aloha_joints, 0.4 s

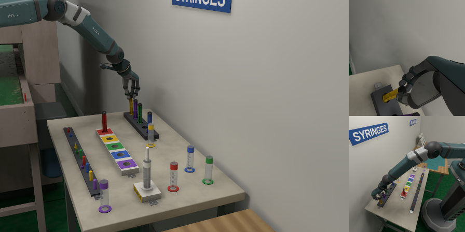R joints -12 74 56 13 0, 786 170 110, 0 0 -100, 98 21 0, 11, tips 15 31 124, 24 58 125, 6 56 125. Torso joints 799. Base. Camera -145 -1120 597, 64 69 -34, 74 -67 3
[-0.210, 1.295, 0.976, 0.227, -0.002, 0.12, 0.015, 0.031, 0.124, 0.024, 0.058, 0.125, 0.006, 0.056, 0.125, 0.799, 0.000, 0.000, 0.000]

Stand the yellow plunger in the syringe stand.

[-0.208, 1.164, 1.074, 0.260, -0.003, 0.00, 0.017, 0.050, 0.118, 0.022, 0.050, 0.122, 0.005, 0.046, 0.121, 0.799, 0.000, 0.000, 0.000]
